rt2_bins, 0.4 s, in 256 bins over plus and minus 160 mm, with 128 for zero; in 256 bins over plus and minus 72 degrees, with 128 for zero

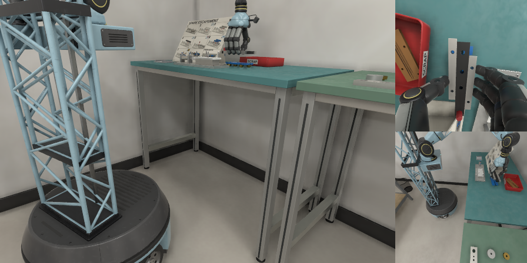R 696 -334 936, 0 -1 -100, -97 24 0, 51, tips 0 -38 176, 30 37 178, 0 37 178, -30 37 178. Base. Camera -510 -825 951, 80 49 -35, 53 -85 1

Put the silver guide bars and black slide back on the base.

0 99 165 160 128 128 126 195 128 127 128 128 128 128 128 129 128 128 128 128 128 128 128
